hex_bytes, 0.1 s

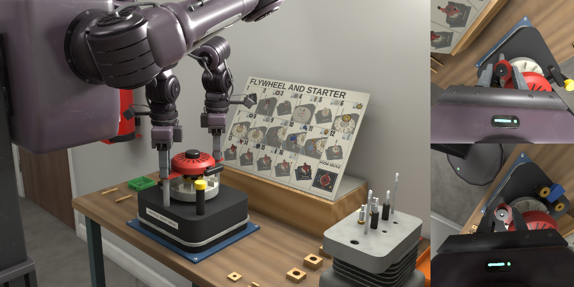R -126 398 1039, 0 100 -1, 3 1 100, 40. L 6 398 1171, 0 100 0, -2 0 -100, 40. Base. Camera 598, 0 30 95, 100 0 0

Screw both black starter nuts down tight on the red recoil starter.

8037FF7FB7E97FD53CA1C8007FF8007F67F8510A1D800800800
